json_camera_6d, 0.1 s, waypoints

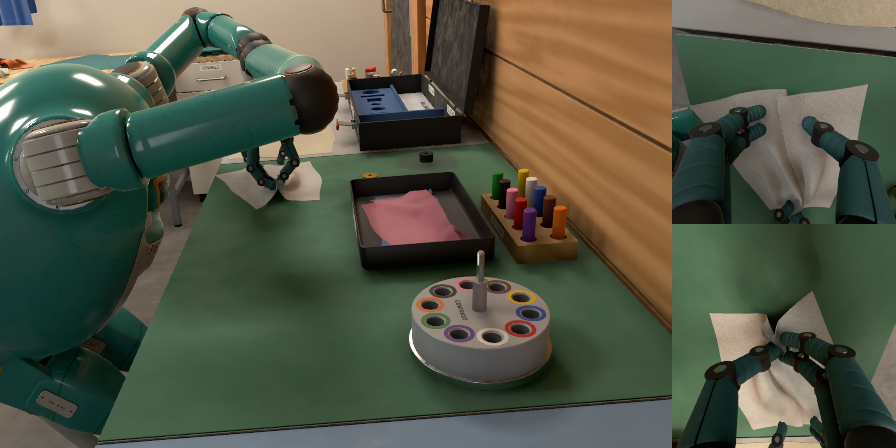R -123 -82 1203, 6 91 41, -100 8 -5, 0, tips 0 -11 143, 12 4 142, -12 0 146. L -152 -144 1358, 6 91 40, 100 -8 5, 39, tips 0 29 146, 12 -28 147, -12 -28 147. Base. Camera 433, -7 -91 -40
{"right": {"position": [-0.123, -0.082, 1.203], "rotation": [0.076, 0.406, -0.911, -0.996, 0.082, -0.047], "gripper": 0.000, "thumb": [0.000, -0.011, 0.143], "index": [0.012, 0.004, 0.142], "middle": [-0.012, 0.000, 0.146]}, "left": {"position": [-0.152, -0.144, 1.358], "rotation": [-0.076, -0.395, 0.916, 0.995, -0.084, 0.047], "gripper": 0.039, "thumb": [0.000, 0.029, 0.146], "index": [0.012, -0.028, 0.147], "middle": [-0.012, -0.028, 0.147]}, "base": [0.000, 0.000, 0.000]}

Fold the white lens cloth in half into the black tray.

{"right": {"position": [-0.123, -0.086, 1.202], "rotation": [0.063, 0.405, -0.912, -0.997, 0.071, -0.038], "gripper": 0.000, "thumb": [0.000, 0.010, 0.131], "index": [0.012, -0.006, 0.137], "middle": [-0.012, -0.023, 0.132]}, "left": {"position": [-0.153, -0.144, 1.358], "rotation": [-0.074, -0.395, 0.916, 0.996, -0.082, 0.045], "gripper": 0.039, "thumb": [0.000, 0.029, 0.145], "index": [0.012, -0.028, 0.146], "middle": [-0.012, -0.028, 0.147]}, "base": [0.000, 0.000, 0.000]}
